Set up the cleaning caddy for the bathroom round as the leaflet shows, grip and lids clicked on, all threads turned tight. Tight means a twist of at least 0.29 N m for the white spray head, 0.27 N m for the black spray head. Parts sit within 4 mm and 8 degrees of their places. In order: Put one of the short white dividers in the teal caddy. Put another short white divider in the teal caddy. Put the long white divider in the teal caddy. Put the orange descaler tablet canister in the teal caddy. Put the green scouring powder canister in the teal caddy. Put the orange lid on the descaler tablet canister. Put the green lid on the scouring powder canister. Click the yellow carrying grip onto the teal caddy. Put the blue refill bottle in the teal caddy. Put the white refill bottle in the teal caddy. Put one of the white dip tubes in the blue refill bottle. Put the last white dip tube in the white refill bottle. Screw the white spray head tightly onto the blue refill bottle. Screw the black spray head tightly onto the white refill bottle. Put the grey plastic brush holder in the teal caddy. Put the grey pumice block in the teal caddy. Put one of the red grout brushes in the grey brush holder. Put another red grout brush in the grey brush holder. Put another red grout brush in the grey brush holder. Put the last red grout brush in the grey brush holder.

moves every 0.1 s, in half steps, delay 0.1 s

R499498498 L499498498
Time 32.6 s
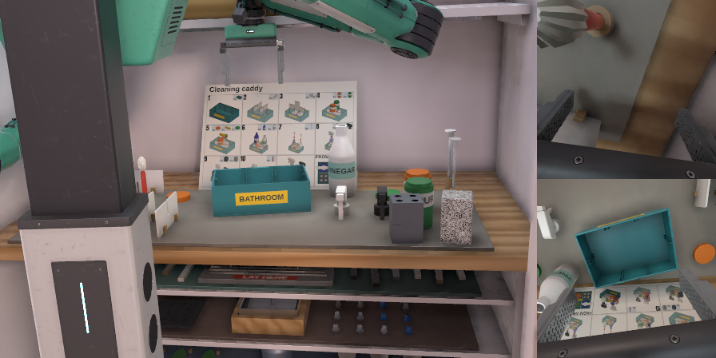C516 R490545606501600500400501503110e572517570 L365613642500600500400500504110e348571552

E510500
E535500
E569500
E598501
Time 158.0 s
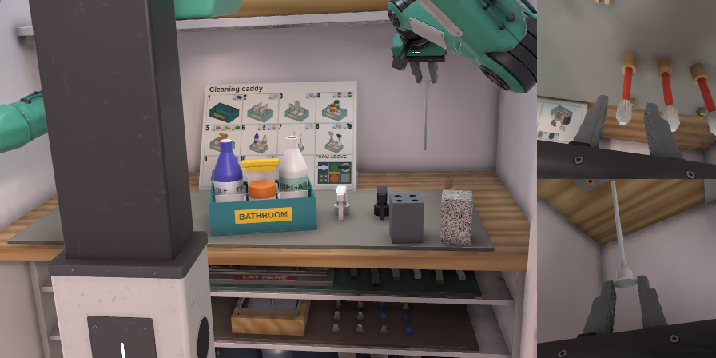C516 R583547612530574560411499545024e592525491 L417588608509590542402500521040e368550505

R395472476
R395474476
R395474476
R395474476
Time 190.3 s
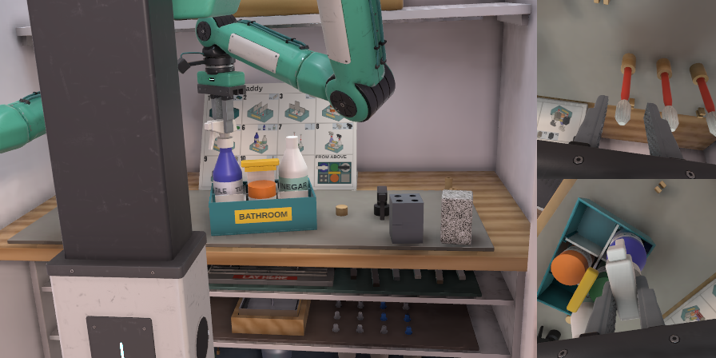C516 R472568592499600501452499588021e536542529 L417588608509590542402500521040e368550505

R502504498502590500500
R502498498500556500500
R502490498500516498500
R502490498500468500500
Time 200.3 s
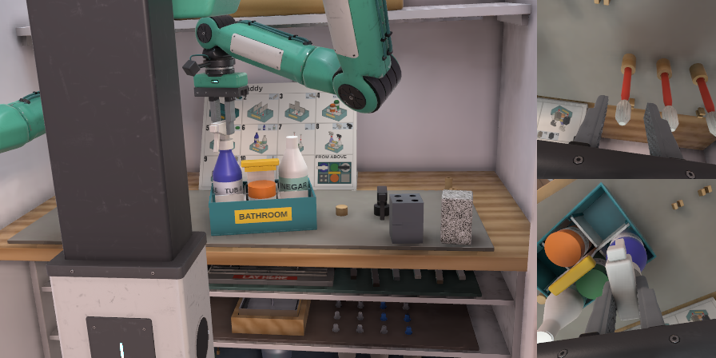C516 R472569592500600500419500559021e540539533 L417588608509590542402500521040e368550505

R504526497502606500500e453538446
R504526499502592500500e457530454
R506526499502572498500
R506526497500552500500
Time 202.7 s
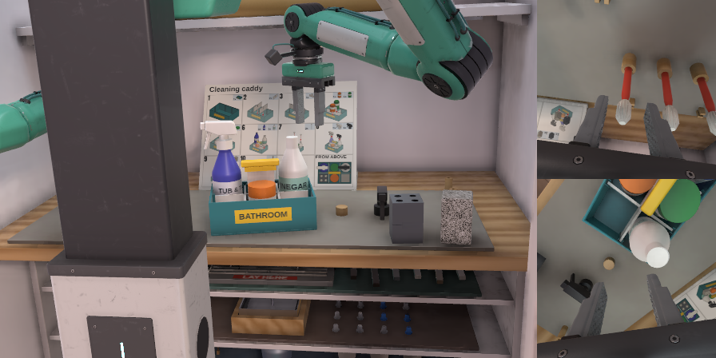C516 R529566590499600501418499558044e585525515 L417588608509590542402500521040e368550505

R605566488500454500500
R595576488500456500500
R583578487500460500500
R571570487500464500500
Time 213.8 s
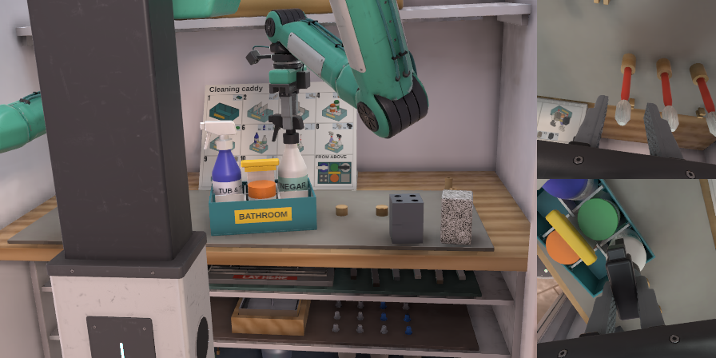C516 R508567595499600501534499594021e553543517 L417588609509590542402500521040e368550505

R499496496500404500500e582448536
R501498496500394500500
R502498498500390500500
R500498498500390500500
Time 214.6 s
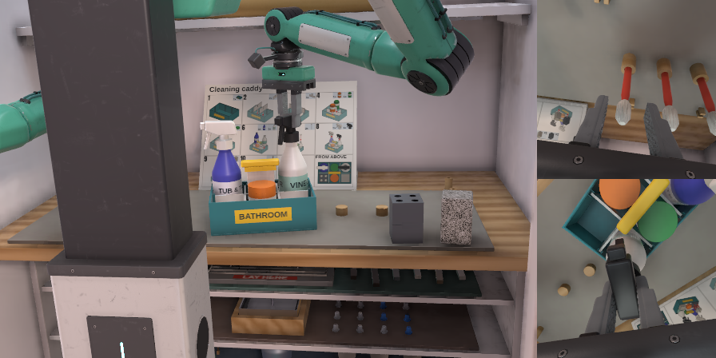C516 R509567594500600501405499531021e576525529 L417588608509590542402500521040e368550505

R502496498500390500500
R501496496500390500500
R500496498500388500500
R500498498500388500500
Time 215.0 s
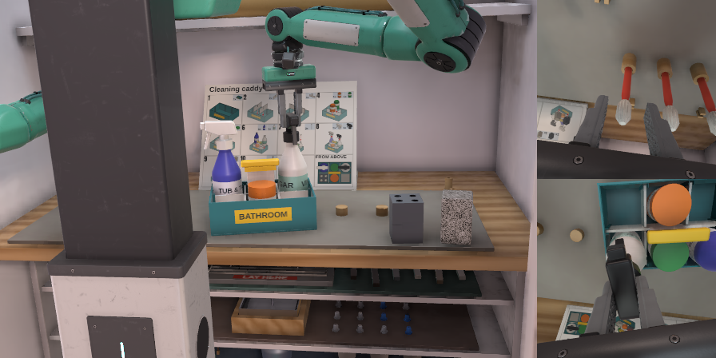C516 R509567594499600502407500463021e582517533 L417588608509590542402500521040e368550505

R500498498500388500500
R500498498500388500500
R500496500500388500500
R500496498500388500500e507476517
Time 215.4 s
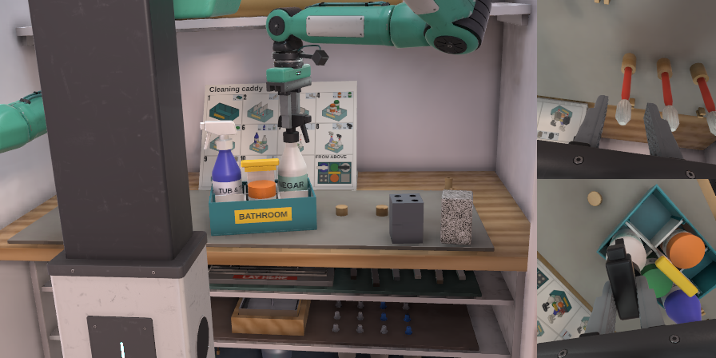C516 R509567594499600501463501407021e585509537 L417588608509590542402500521040e368550505

R500498498500388500500
R500498498500388500500
R500498500500388500500
R500498498500390500500
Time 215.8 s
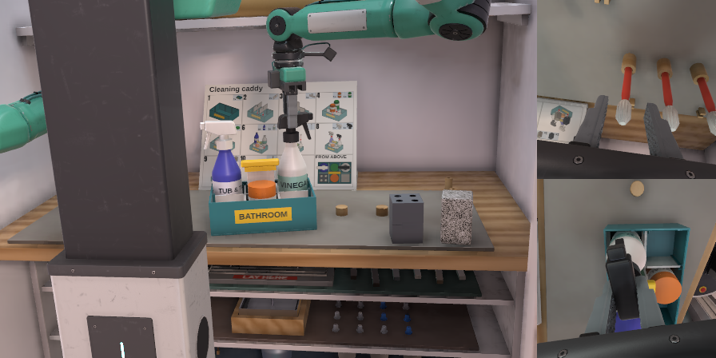C516 R509567595499600501541501409021e587504541 L417588608509590542402500521040e368550505

R500498498500398500500
R500496498500410500500
R500498498500444500500
hold
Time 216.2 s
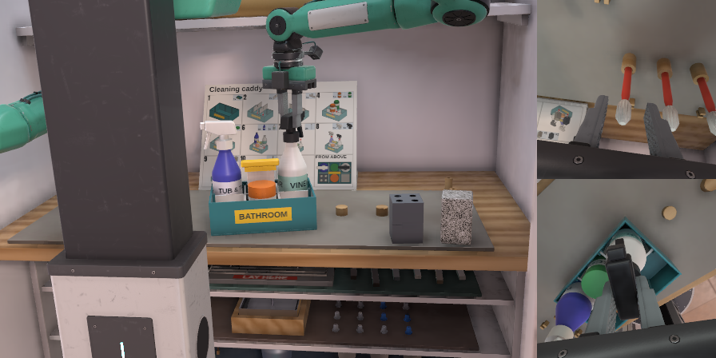C516 R509567595499600500590501456021e587499544 L417588608509590542402500521040e368550505

hold
R500496498
hold
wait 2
R500506498
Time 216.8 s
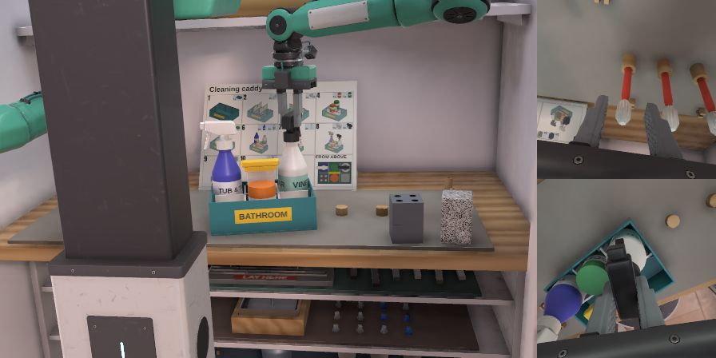C516 R509567595499600500591501459021e587499543 L417588608509590542402500521040e368550505

R500514498502506500500
R500512498502536500500
R500506498500570500500
R500506498500596500500
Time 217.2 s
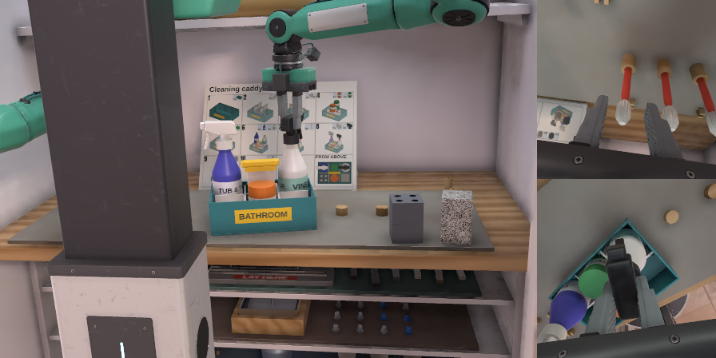C516 R509568595500600500579501438021e587502542 L417588608509590542402500521040e368550505

R500506498500608500500
R500506498502614500500
R500506498502614500500e491530481
R500506498502614500500
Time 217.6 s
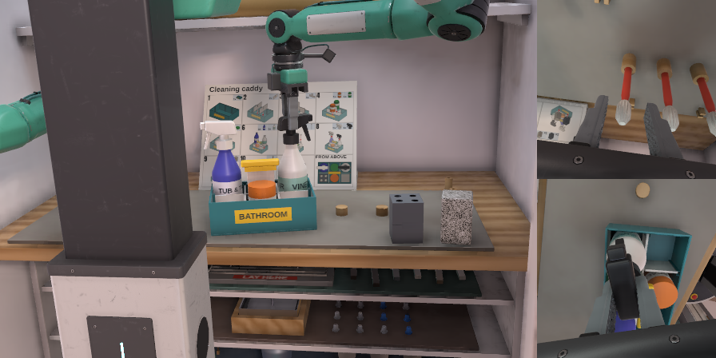C516 R509568595499600501502501400021e585508539 L417588608509590542402500521040e368550505

R502506498500612500500
R502506498502614500500
R500506498502614500500
R500506498502614500500
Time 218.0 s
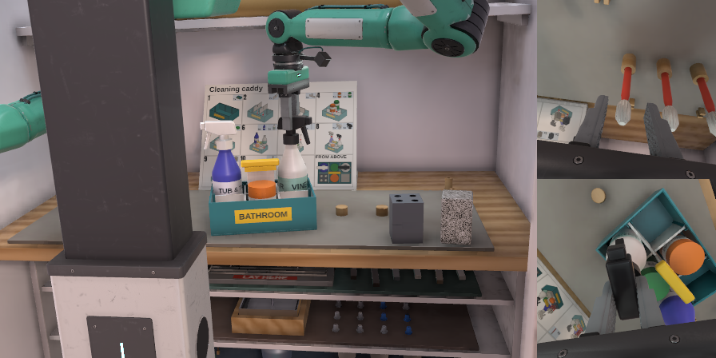C516 R509568595499600501437500422021e582515534 L417588608509590542402500521040e368550505

R500506498502614500500
R502506498502614500500
R502506498502614500500e476538475
R500506498502612500500
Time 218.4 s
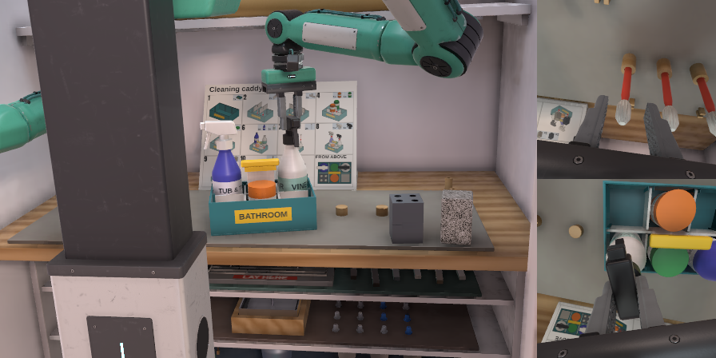C516 R509569594499600501400499492021e577523529 L417588608509590542402500521040e368550505

R500506498500614500500
R502506498500614500500
R502506498502614500500
R500506498502614500500e458540474
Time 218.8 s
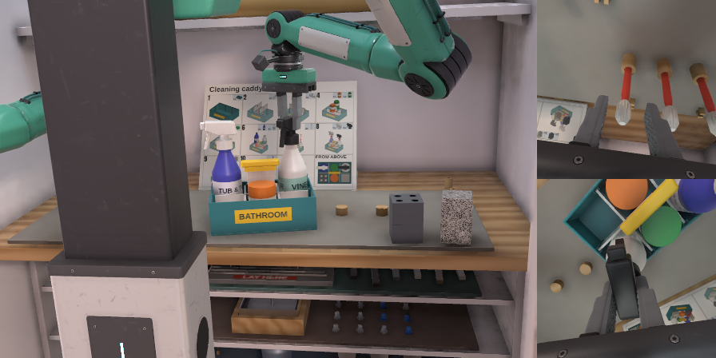C516 R509569595499600501425498566021e570532524 L417588608509590542402500521040e368550505

R500506498500614500500
R502506500500614500500
R502506498500612500500
R502506498500604500500
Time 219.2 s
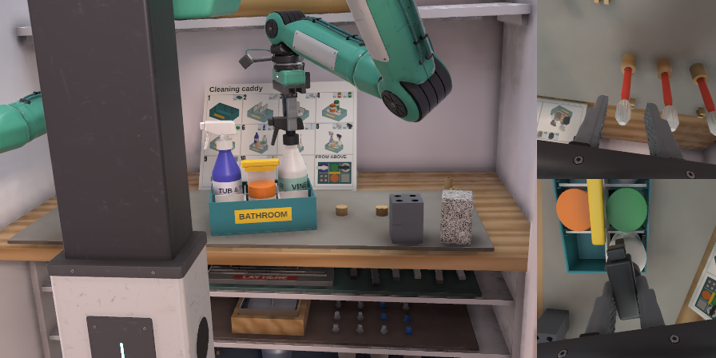C516 R509569595499600501495499600021e559540518 L417588608509590542402500521040e368550505

R502504498500592498500e448528480
R502498498500558498500
R502490498500518500500
R502488498500470500500
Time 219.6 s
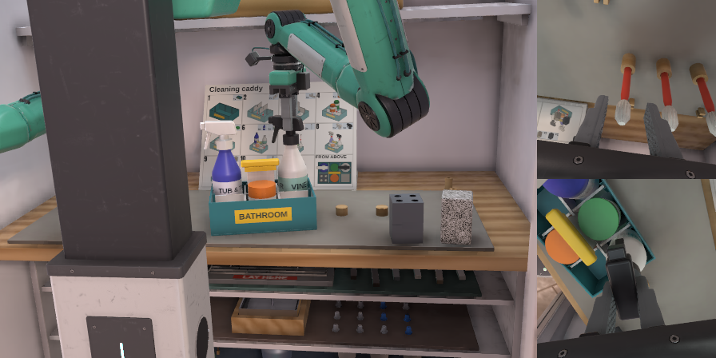C516 R509568595499600501536499593021e552544516 L417588609509590542402500521040e368550505

R500490498500430500500
R499496496500404500500
R499498496500394500500e563460527
R500498498500390502500
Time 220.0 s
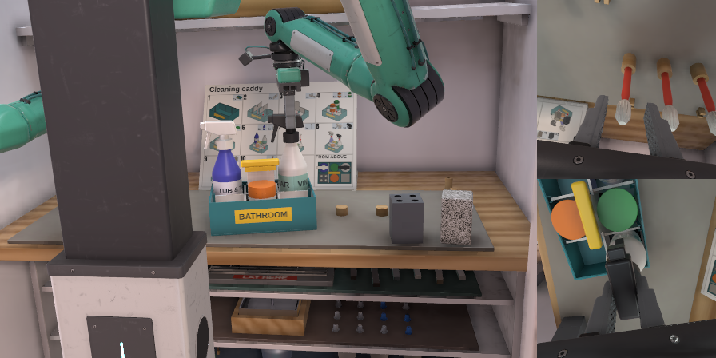C516 R509568595500600501475499597021e562538520 L417588608509590542402500521040e368550505

R502496498500390502500
R500496498500390500500
R499498496500388500500
R499498496500388500500
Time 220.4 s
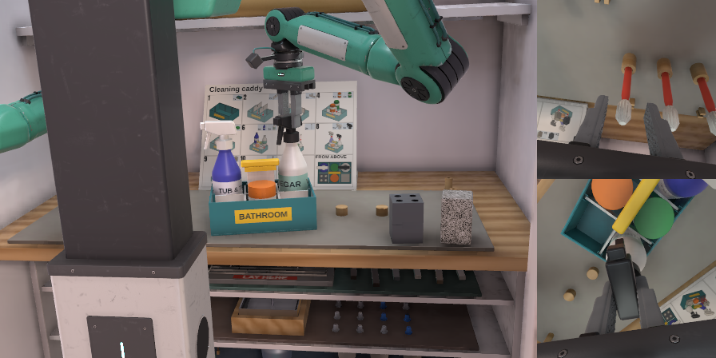C516 R509567595499600502413499550021e572529526 L417588608509590542402500521040e368550505

R502498498500388500500
R500496498500388500500
R500496498500388500500
R500498498500390500500
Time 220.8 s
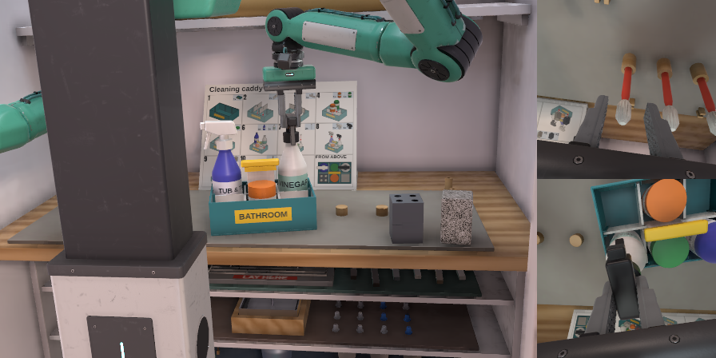C516 R509567594499600502404499472021e579521530 L417588608509590542402500521040e368550505

R500498498500388500500
R500498498500388500500
R500496498500390500500
R500496498500388500500e516460526
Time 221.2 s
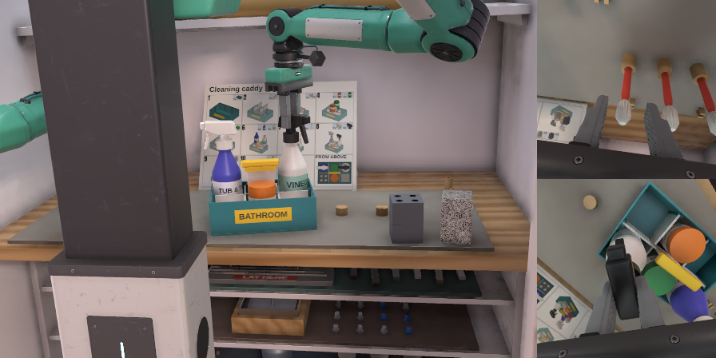C516 R509567594499600501463500407021e583513535 L417588608509590542402500521040e368550505

R502498498500386500500
R502498498500388500500
R500498498500388500500
R500496498500390500500
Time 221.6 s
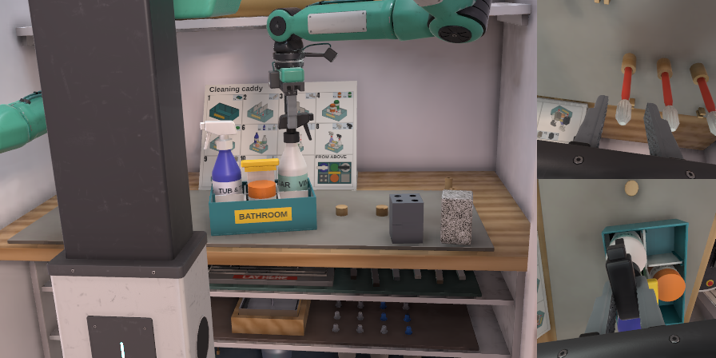C516 R509567595499600501532501405021e586506539 L417588608509590542402500521040e368550505

R500498498500390500500
R500498500502396500500
R500498498502410500500
R500496498500444500500
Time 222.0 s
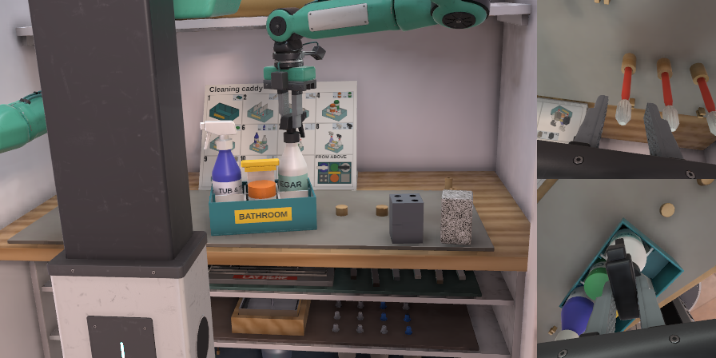C516 R510567595499600501587501451021e587500543 L417588608509590542402500521040e368550505

R500496498
hold
R498498498500500500500
hold
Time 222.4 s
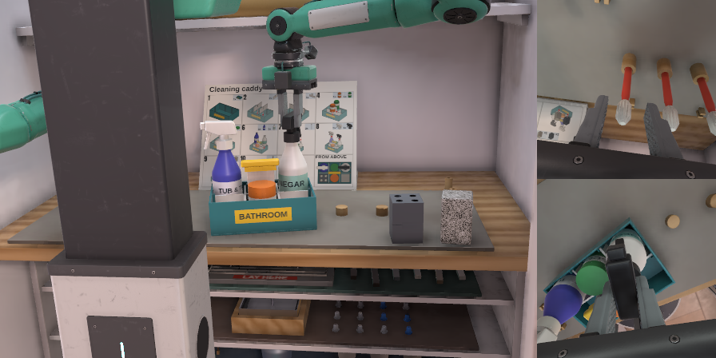C516 R510567595499600500591501459021e587500543 L417588608509590542402500521040e368550505

R500498498
hold
R500506498
R500518498
R499524496500524500500
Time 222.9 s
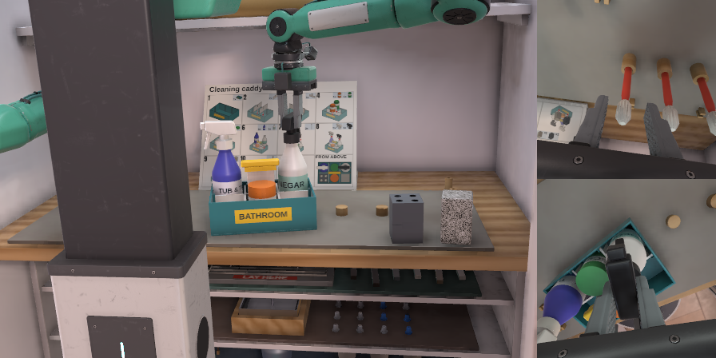C516 R509569595500600500591501459021e587500543 L417588608509590542402500521040e368550505

R499524496500560500500
R500526498500588500500
R502526498500602502500e491534481
R502526498500608502500
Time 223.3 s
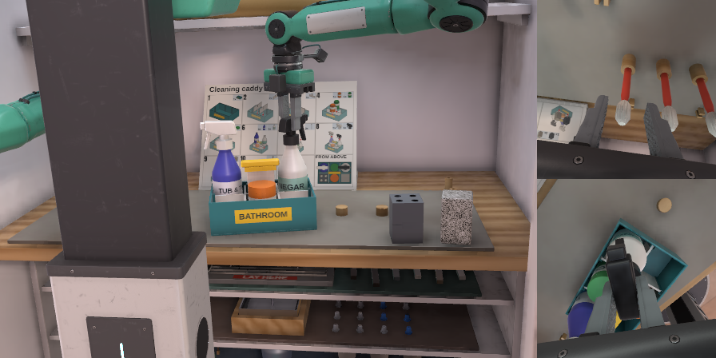C516 R509569595500600501557501418021e586504541 L417588608509590542402500521040e368550505

R502528498500610500500
R500526498500610500500
R501528496500610502500
R501528496500610502500
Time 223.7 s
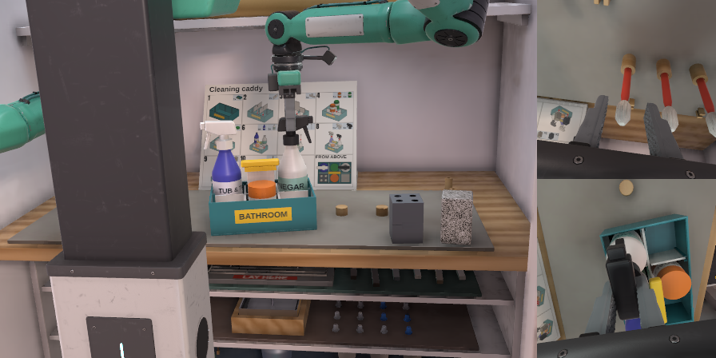C516 R509569595499600501483500401021e584511537 L417588608509590542402500521040e368550505

R499528496500610502500
R500528498500610502500
R500528498500610502500
R500528498502608502500
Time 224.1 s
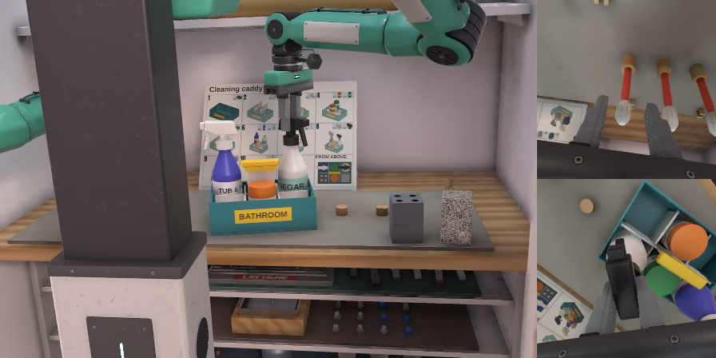C516 R509569595499600500419500442021e580519533 L417588608509590542402500521040e368550505

R499528496502610502500e477542469
R500526498502610502500e475540469
R500526498502610502500e471544466
R500526498502610500500e466546465
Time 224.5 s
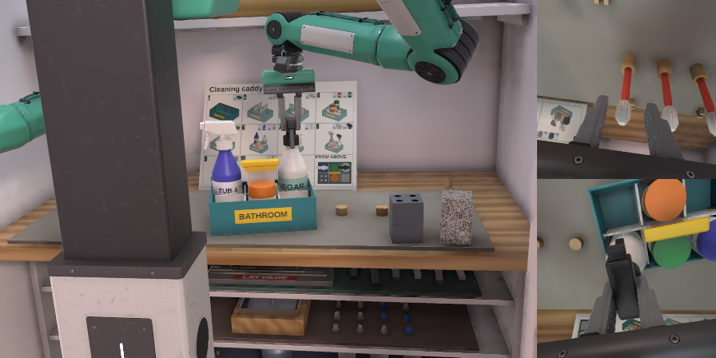C516 R509569595499600501401499515021e575526528 L417588608509590542402500521040e368550506

R500526498502610500500e462546463
R500526498502610500500e460546464
R500526498502610500500e456546462
R500526498502602500500e456542464
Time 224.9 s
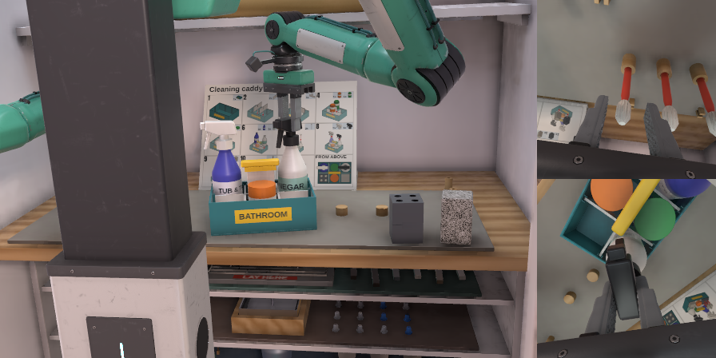C516 R508569595499600500439499579021e567534523 L417588608509590542402500521040e368550505

R504526497502594500500e458536466
R504526497502574500500
R503526495500554500500
R502526498500534500500
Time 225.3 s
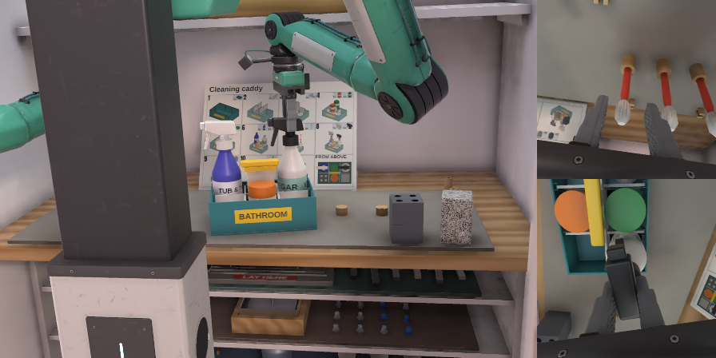C516 R508569595499600501486499599021e560540519 L417588608509590542402500521040e368550505

hold
hold
R501512496500506500540
R502496498500504500540
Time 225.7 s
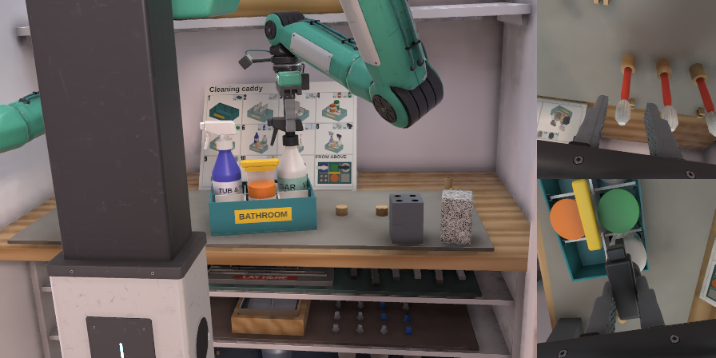C516 R508569595499600501492499600025e558540518 L417588608509590542402500521040e368550505

R502468498500504500540e523482517
R505434493504502499533e550460533
R525426478514504496500e584446518
R547432463523504494500e612434491
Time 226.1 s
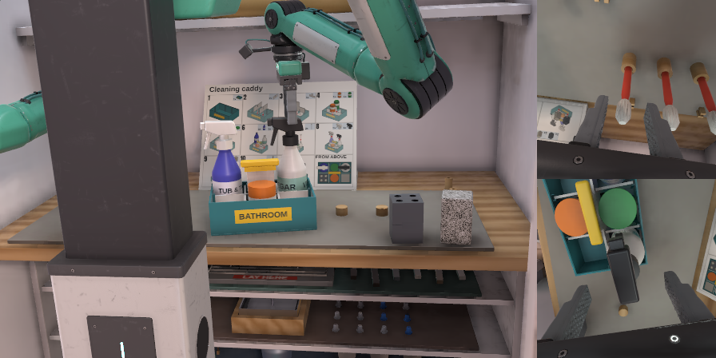C516 R512558593501600507495493600080e568534522 L417588609509590542402500521040e368550505

R563452452529504493500e617436458
R569468449533504493500e599450430
R560480454529504493500
R543486465521504495500
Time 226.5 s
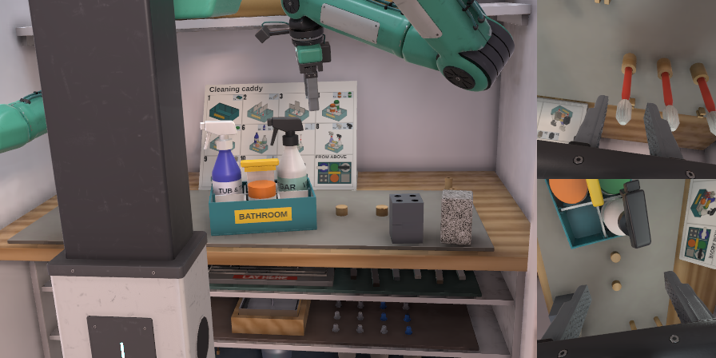C516 R524552584506596526497474596080e589524510 L418588608509590542402500521040e368550505

R524492482512502496500
hold
hold
R498500498
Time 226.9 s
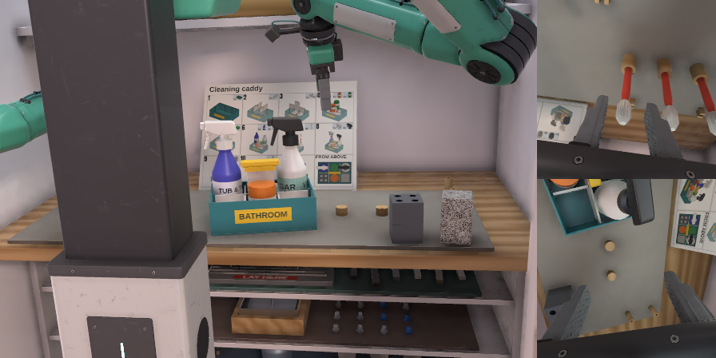C516 R527552582507595531497469595080e592522505 L417588608509590542402500521040e368550505

hold
hold
R499498496
R499500496
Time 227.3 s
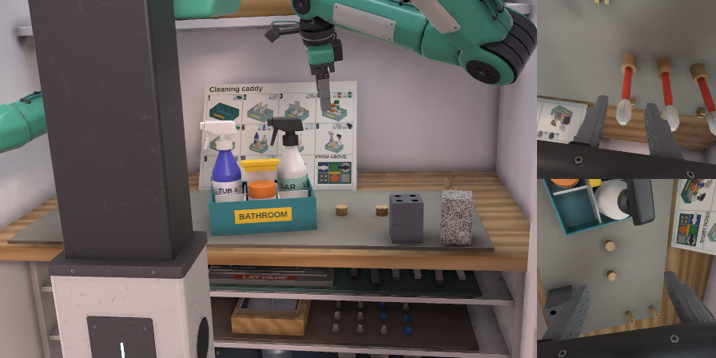C516 R527552582508595531497469595080e592522505 L417588608509590542402500521040e368550505

hold
hold
hold
Re489512494
Re466540479
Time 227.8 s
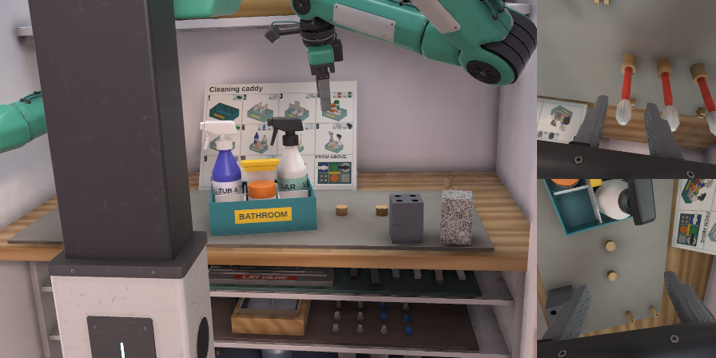C516 R527552582508595531497469595080e591523505 L417588608509590542402500521040e368550505

Re443562468
Re430568464
Re424564465
R500498498e416562468
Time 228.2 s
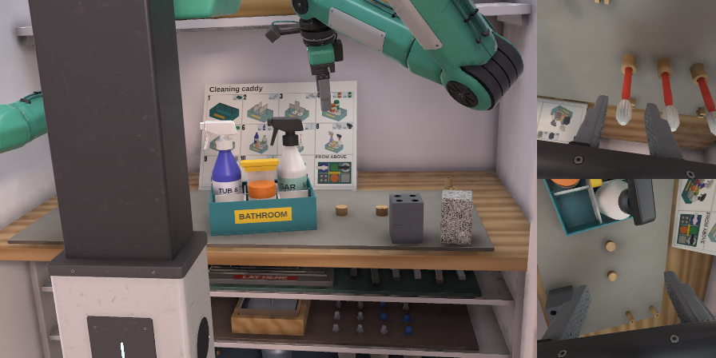C516 R527552582507595531497469595080e578535497 L417588608509590542402500521040e368550505

Re411558471
Re407554474
R499500496e401548477
Re398542481
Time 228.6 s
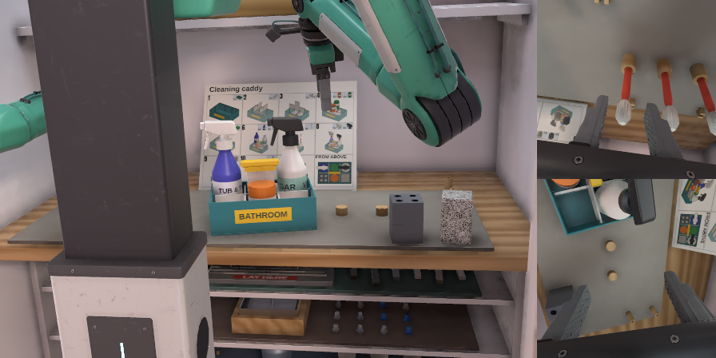C516 R527552582507595531497469595080e559547491 L417588608509590542402500521040e368550505

Re397536485
R500498498e393530490
R500500498500502500500e404520494
Re443510499
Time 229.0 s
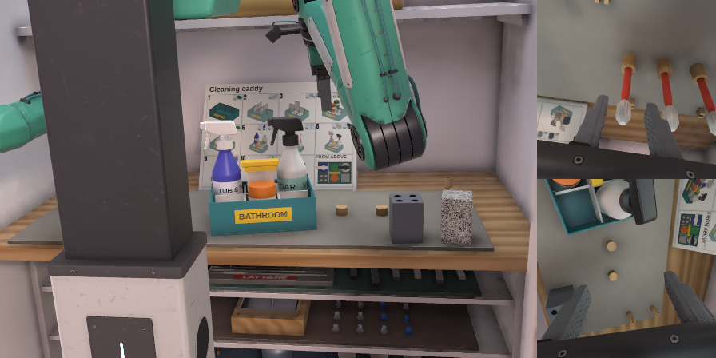C516 R527552582507595531497469595080e538553488 L417588608509590542402500521040e368550505

hold
hold
hold
R521516479495502497500
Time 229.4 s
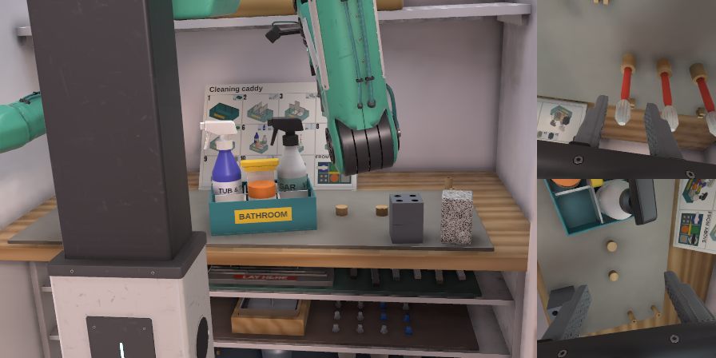C516 R527552582507595531497469595080e536553488 L417588608509590542402500521040e368550505

R542534457489502496500
R563554438483504495500
R578564427481506493500
R583570421478508491500
